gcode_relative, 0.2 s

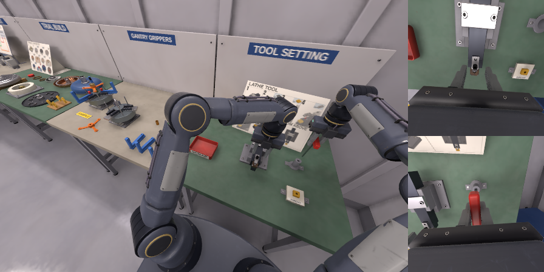R 590 -239 180, -1 0 -100, 0 -100 0, 17. L 477 -42 144, -1 0 -100, 0 -100 0, 40. Base. Camera 47 32 627, 63 29 -72, 41 -91 0

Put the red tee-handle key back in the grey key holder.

T1 G91 G1 X0.2 Y-0.6 Z-18.4 A-0.2 B0.0 C-0.2 S0.2
T2 G91 G1 X0.0 Y-0.3 Z-1.2
